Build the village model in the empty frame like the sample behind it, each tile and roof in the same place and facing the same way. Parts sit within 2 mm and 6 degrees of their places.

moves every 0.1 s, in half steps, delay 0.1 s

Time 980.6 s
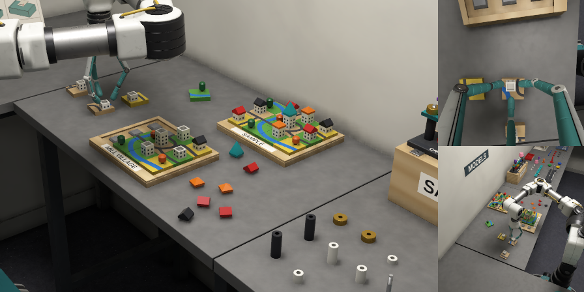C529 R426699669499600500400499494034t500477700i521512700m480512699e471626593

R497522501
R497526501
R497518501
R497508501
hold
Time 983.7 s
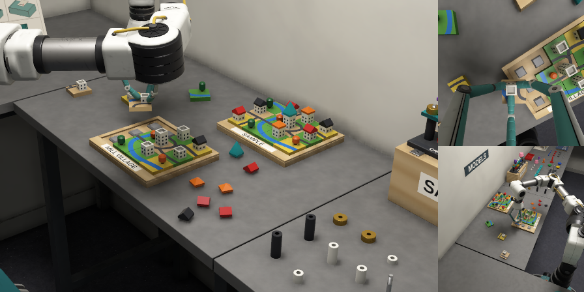C529 R459687645500600500475500403021t500483699i516509699m487508698e472625558

R571510447500426500500
R561524452500442500500
R547534463499458497500t500506498i494494498m503498499e490512454
R529536478499474497500t500504499i495495498m501499500e493508473
R513530489t500505499
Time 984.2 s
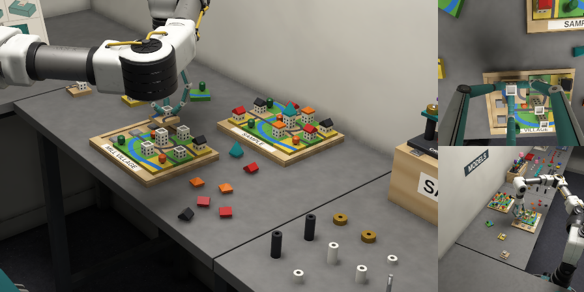C529 R472693635500600500517500401022t500483699i516509699m487508699e470627547

R504518498
R498508499500500500500
hold
hold
hold
R497498501499500502500
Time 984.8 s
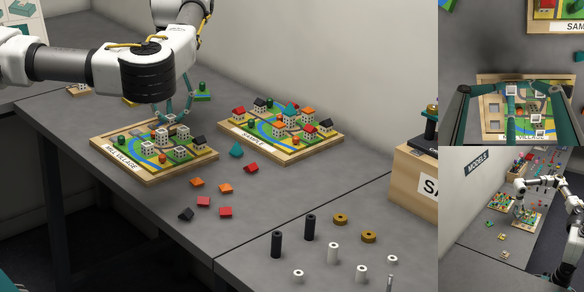C529 R473695635500600500518500402022t500483699i516509699m486508699e470628547

R497502498498502503500
R497506498
R498508496498502503500
R497508498
R496506495
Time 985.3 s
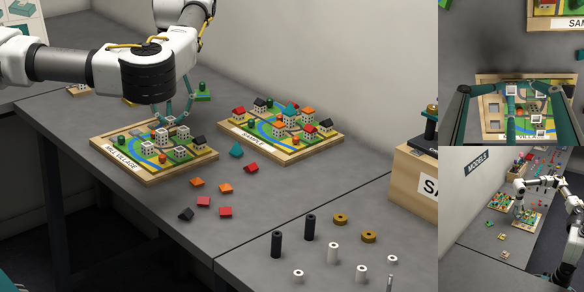C529 R473697634498600498517499402022t500483699i516509699m486508699e470629547

R495506497
R495506497
R497508498
R498510499
R498508499
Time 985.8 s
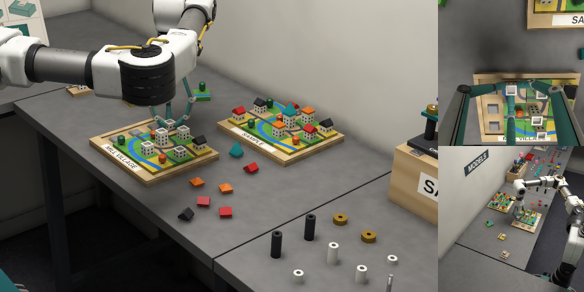C529 R473699634498600498517499402022t500483699i516509699m486508699e470630546

R498504499
hold
Rt500506498i493494498
Rm503498499
hold
Rt500503499i496497499m501499500
Rt500500501i501500500m499500500
R497496501t500499500m499501500
R497494501t500498500i502501500m498501500
R498486503i502501500m498501500
R499474506t500497500i502501500m497502500
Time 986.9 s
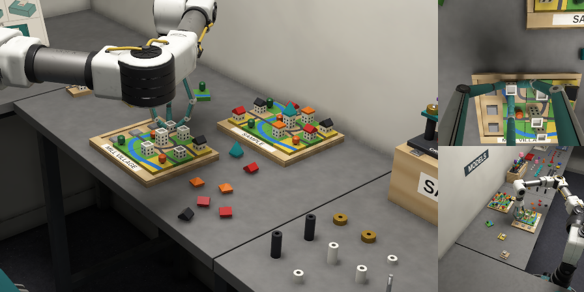C529 R473699634497600498517499402026t500480700i519510699m484509699e470630546

R503460523501504498500t500496500i502501500m496502500
R507448546501508498500i501501500m496502500
R517446577501514498500i501501500
R524452605501522498500
R526464625502530497500
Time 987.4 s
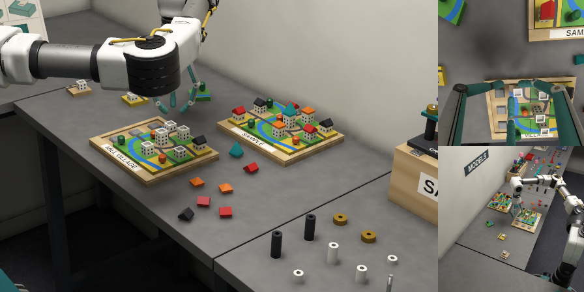C529 R476690645498600499510499400034t500476700i521512700m480512699e472626558

R528476633500538496500
R529484636500542496500e501484631
R531494637500544496500e493486633
R532502638501542498500
R531510637501538498500
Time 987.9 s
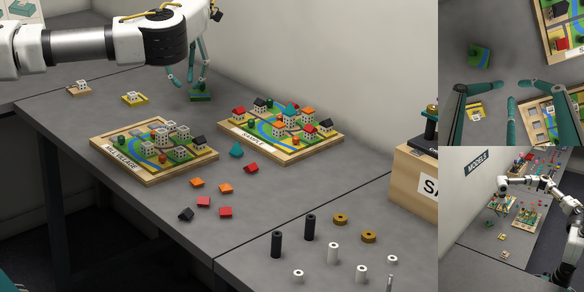C529 R483687674499600499480499402034t500476700i521512700m480512699e472623587

R529520627501532498500
R524530612502524497500
R519534586502516497500
R512536558
R507528532
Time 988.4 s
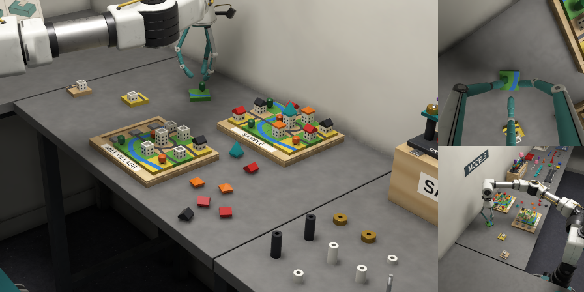C529 R489693697499600499463499407034t500476700i521512700m480512699e466626611

hold
hold
hold
R496498500
hold
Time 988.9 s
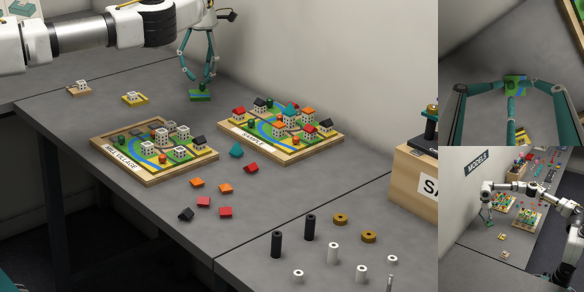C529 R489696698500600500463500407034t500476700i521512700m480512699e465627612

hold
R497512501
R497524501
R498528499
R497520501
R498510499
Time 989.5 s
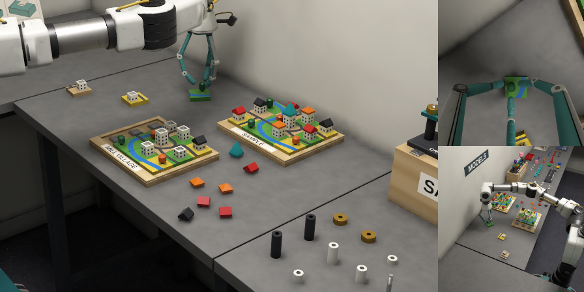C529 R490700698500600500463500407034t500476700i521512700m480512699e465629612

hold
hold
hold
hold
Rt500506500i495497500m504498501
Rt500511500i490495500m509495501
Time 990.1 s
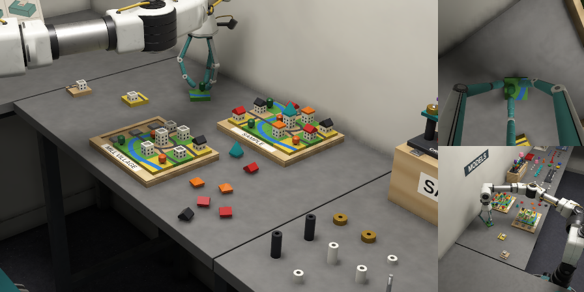C529 R490701698500600500463500407032t500478700i520511700m481511699e465629612

Rt500503499i495498499m504498499
Rt500508497i490494496m510494496
Rt500503500i498498500m503498500
Rt500504500i496498500m504497500
Rt500506498i491495497m509495497
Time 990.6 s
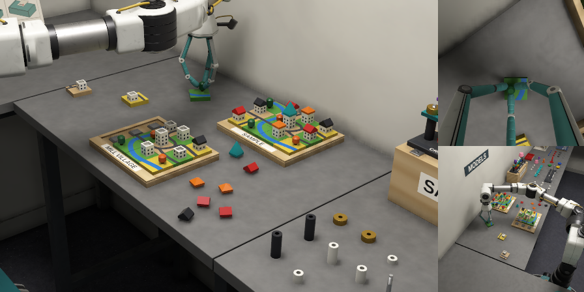C529 R490701698500600500463500407015t500486699i512507699m488507699e465629612

R496498500t500507497m510494496
R496494500
R493484496
R488474486500494500500
R482464471500484500500
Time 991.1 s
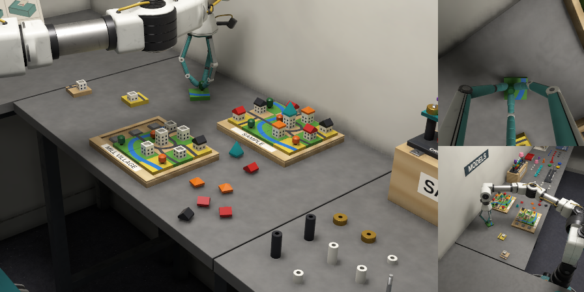C529 R489699698500600500464500407014t500487698i511506698m489507699e466628611

R474462454500468500500
R466460440500450500500
R459464432500432500500
R456468425499416502500
R455476422499406502500
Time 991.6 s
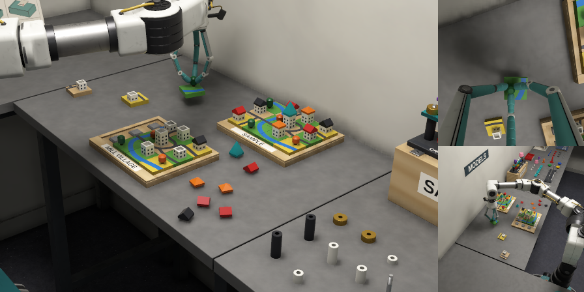C529 R482692685500600500502500400014t500487698i511506698m489507699e470625597

R455478422499400502500
R454482424499400502500
R453482423499400502500
R453486423499400502500e507498425
R454488421500398500500e504496426
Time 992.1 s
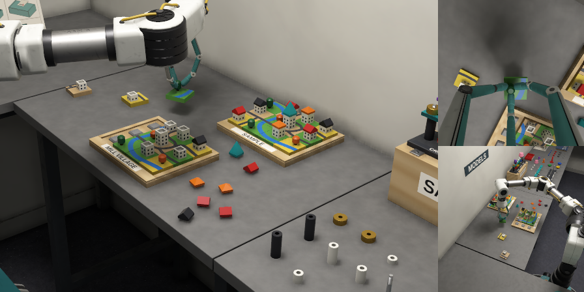C529 R473688669500600500569500428014t500487698i511506698m489507699e473625580

R454492421500398500500
R454494421499398502500
R454498421499404502500
R455502422497414501500
R458508426500430500500
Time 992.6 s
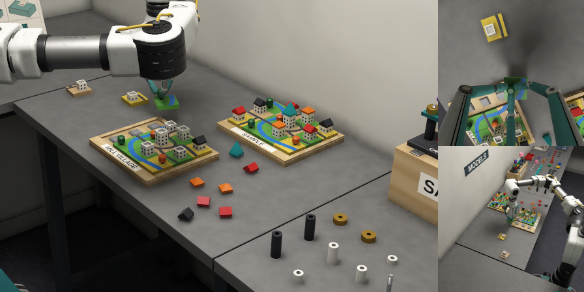C529 R464688652500600500600500493014t500487698i511506698m489507699e473626564

R462516435499448502500
R469522451499466502500
R479524469497482501500
R489518484
hold
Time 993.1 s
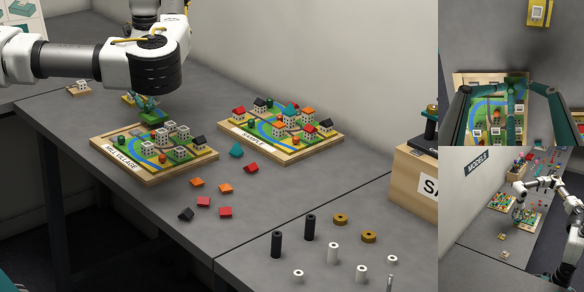C529 R458692642500600500598500518014t500487698i511506698m489507699e472628555

R496502500
hold
hold
Rt500505499i491496497m510495496
R498500499501500498500
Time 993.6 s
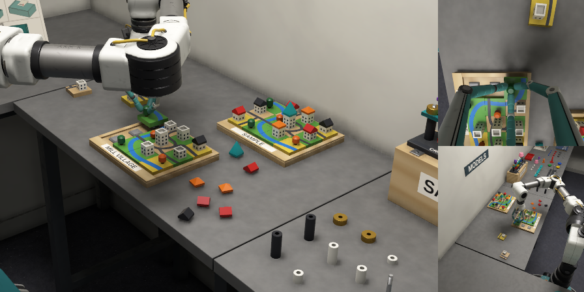C529 R458693642500600499598500518014t500486698i511506699m489507699e472629555

R499502497501498494500
R498506496
R498508496
R499508497499500497500
R500506496
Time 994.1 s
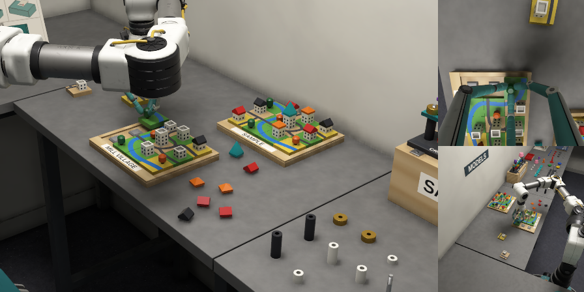C529 R458695641503600500598498519014t500486699i511506699m489507699e472629554

R500506496
R499506497
R498508499
R499510502
R498508503
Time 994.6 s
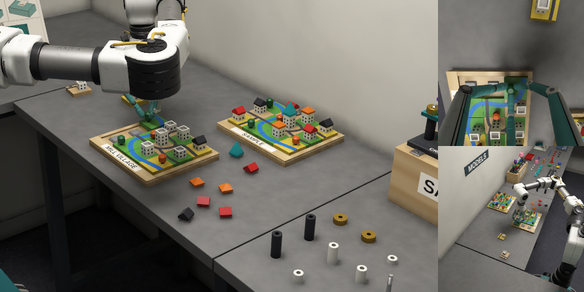C529 R459697640503600500598497519014t500486699i511506699m489507699e472630554

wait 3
R497498501t500503499i496498498m505498498
R497496501t500499500i499500500m500500501
Ri501500500m499500500
R497492501t500498500i501501500m499501500
R497480501t500498500i502501500m499501499
R492466505t500497500i502501500m498501500e500486500
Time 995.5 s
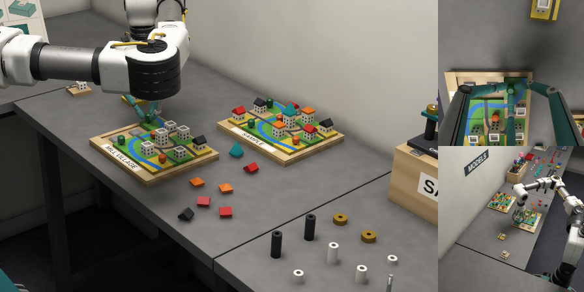C529 R459697641503600500598497519018t500484699i512507699m487508699e472630554

R475456522502508501500t500494500i507504500m494503500e503480523
R456454543501518503500t500494500m494503500e506474548
R431460569501532503500i505503501e509480582
R416470587501544503500t500498501m497501501e507486609
R404480599501558503500e504486619
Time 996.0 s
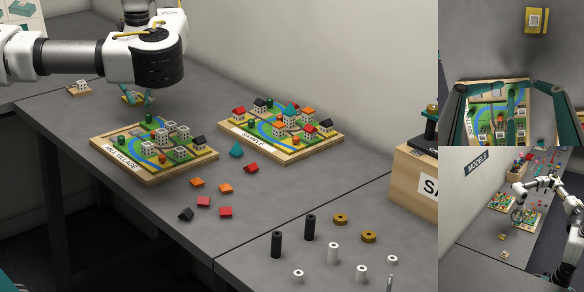C529 R451689649502600500600498507033t500477699i520512699m481511699e473625567

R402488602500568504500i501500500
R400494601501574503500
R399502600501576503500
R400506601500578500500
R401510600500576500500
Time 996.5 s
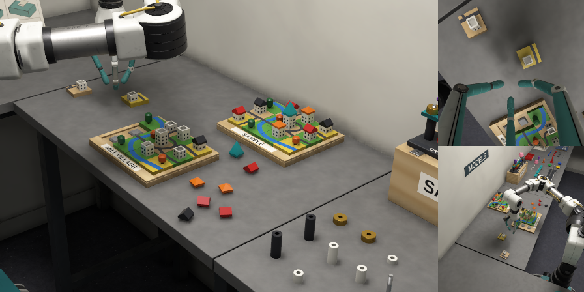C529 R431687671500600499590500457035t500476700i521512700m479512700e470623596

R401516600501570498500
R403520596503560499500
R410526589503548499500
R423532575502534501500e458510582
R445534553500520500500
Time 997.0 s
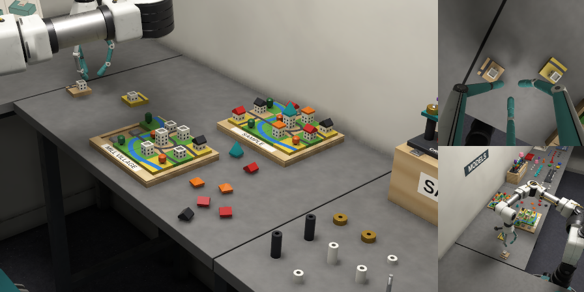C529 R411692691500600499562500421035t500476700i521512700m479512700e460623621

R466532533
R482520515
hold
R497502501
hold
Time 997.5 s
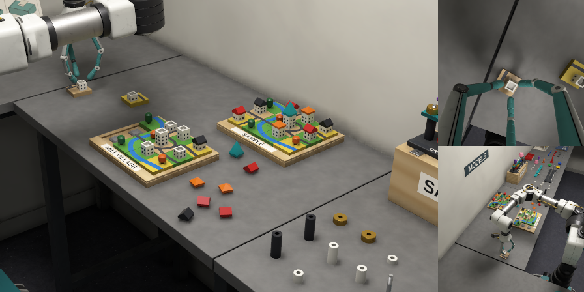C529 R405697697500600499557499418035t500476700i521512700m479512700e457625626

hold
R497512501
R497524501
R497528501
R497520501
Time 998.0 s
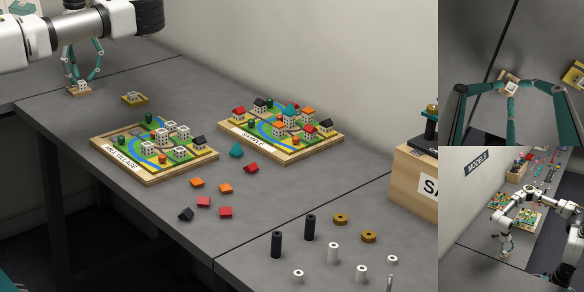C529 R405700697500600499557500418035t500476700i521512700m479512700e458627626

hold
R497502501
hold
hold
Rt500506500i495498500m505498500
hold
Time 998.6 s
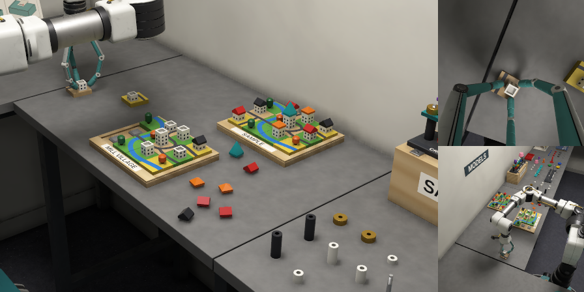C529 R405702698500600499557500418033t500478700i520511700m480511700e458627626

Rt500506500i495498500m505497500
Rt500504500i496497500m505497500
Rt500503498i496497498m505497498
Rt500507497i491495496m509495496
R499492497
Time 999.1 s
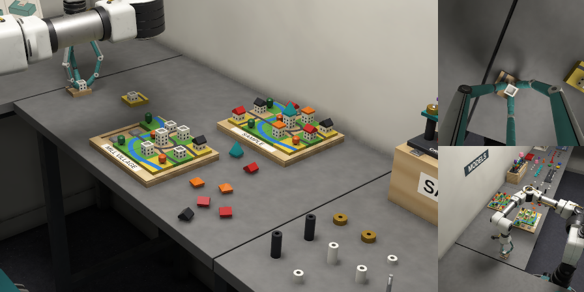C529 R405702698500600499557500418021t500484699i516509699m485508699e458627626

R502482492
R512470479500494500500t500505499i492497498
R524464463500486500500
R539462442500470500500
R552462424500454500500
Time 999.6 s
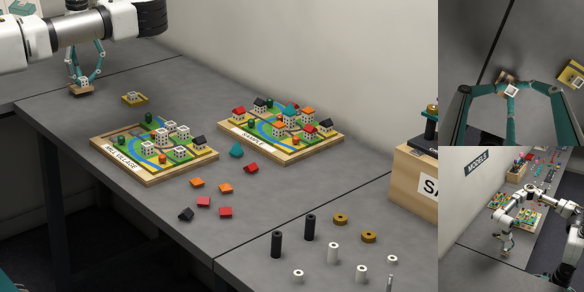C529 R409696692500600500563500422021t500485699i515509699m485508699e461625620

R561464413500438500500
R566468409500424500500
R567474407500414500500
R566480404500410500500
R566484404498408499500e527504384
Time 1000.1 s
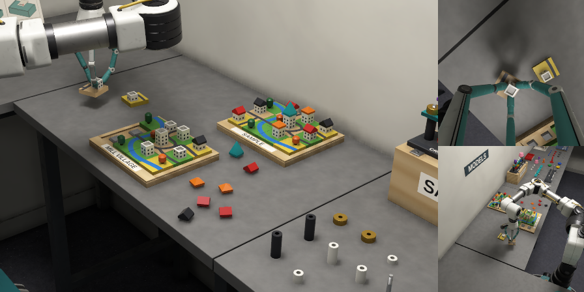C529 R423690673500600501594501467021t500485699i515509699m485508699e470624597

R566486404498408499500e521500378
R565488406498406499500
R566492404498406499500
R566496404498412499500m509497498
R566500404498422499500
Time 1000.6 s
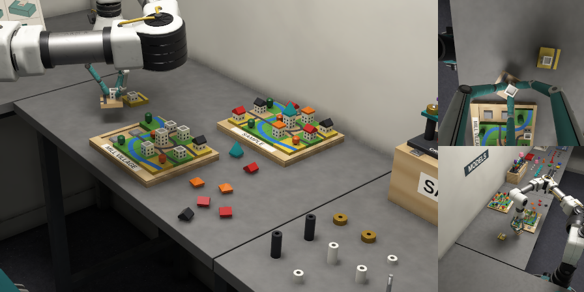C529 R438689652500600500594500534021t500485699i516509699m485508699e473625571

R562506411498434499500
R555514419498450499500
R542520437498466499500
R529524459
R513520478
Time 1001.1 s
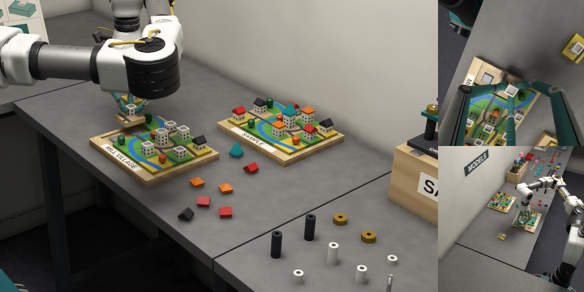C529 R450692635500600500576500565021t500485699i516509699m485509700e471629550

R505512491
R499504497
R497500501500500500500t500504499i491497497m509496497
R497498501
hold
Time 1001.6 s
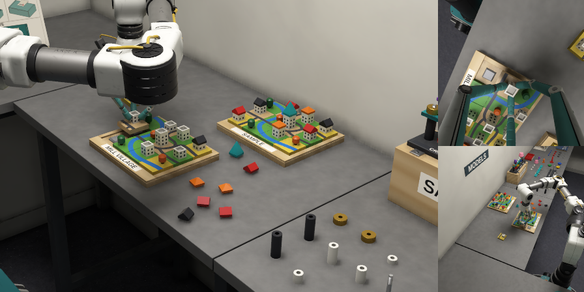C529 R451694634500600500576500565021t500485699i515509699m485509700e470630549

R497498501
R500502500499500497500
R500508500499500495500
R500510500
R500508500
R501506498
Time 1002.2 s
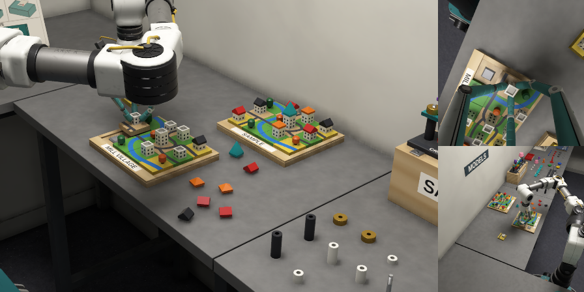C529 R452696634502600499576499565021t500485699i515509699m485509700e470630549

R502506497
R501508498
R500510500
R499510502
R497508501
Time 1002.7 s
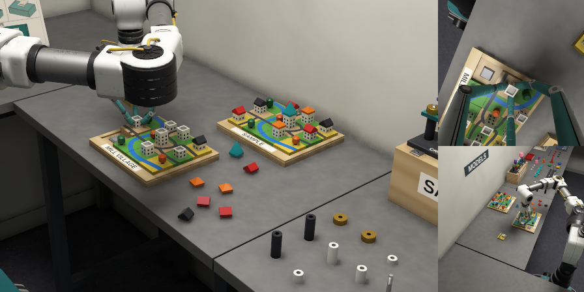C529 R452698634502600499576499565021t500485699i515509699m485509700e470631549

hold
R497500501
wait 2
R497498501t500502500i495499499m505498499
R497496501t500501500i500500501m500500501
Rt500499500i501501500m499501500
R497494501t500498500i501501500m499501500
R497482501t500498499i502501499m498501499e499488490
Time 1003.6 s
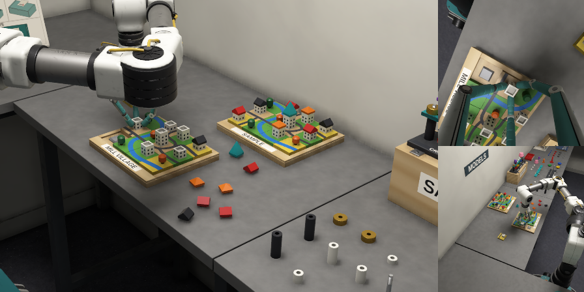C529 R452698634502600499576499565024t500484699i517510699m483509700e470631549

R497466505t500497500i502501500m498501500
R492454525500502500500t500494500i504502500m497502500
R487448550501502503500i502501501m497502500
R479456586501504503500
R477468610501506503500
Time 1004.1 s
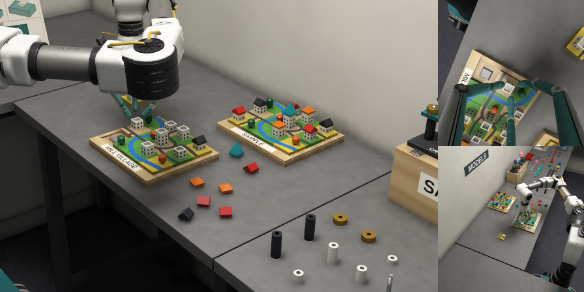C529 R451691639501600499576499564034t500477699i520512700m480512700e472627557

R470484624501508503500t500499501
R470496629502508501500
R470508629502508501500e495500625
R472518625501506498500e489500621
R474530610501506498500
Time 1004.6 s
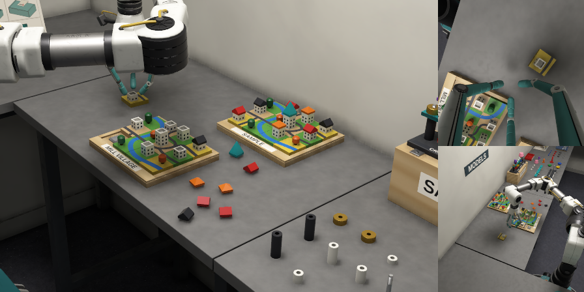C529 R446689666499600499580501560035t500476700i520512700m479512700e473626585

R477538593
R484540563
R489536538
R495524516
hold
